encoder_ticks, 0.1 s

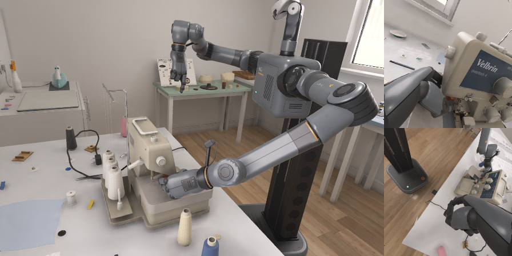R joints 83 52 -53 108 97 -101 -30, 520 -89 1073, 22 -52 -83, -16 82 -55, 0, tips 35 77 95, 30 110 121, 6 40 65, -13 38 60. L joints 20 96 -59 104 52 13 109, 574 395 860, 33 -80 -50, -87 -46 16, 7, tips 17 -29 123, 25 -59 125, 6 -45 64, -14 -43 57. Torso joints 595. Base. Camera 605 1051 1312, -14 -91 -38, -99 12 6
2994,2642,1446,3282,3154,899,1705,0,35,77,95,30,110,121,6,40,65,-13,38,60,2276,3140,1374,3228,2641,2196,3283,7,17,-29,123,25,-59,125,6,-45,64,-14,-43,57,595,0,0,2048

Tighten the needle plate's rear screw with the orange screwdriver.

2995,2640,1447,3279,3154,897,1705,0,35,77,94,29,110,121,6,40,65,-13,38,60,2226,3127,1430,3215,2576,2192,3335,0,22,-53,115,23,-38,115,6,-45,64,-13,-43,57,594,0,0,2048
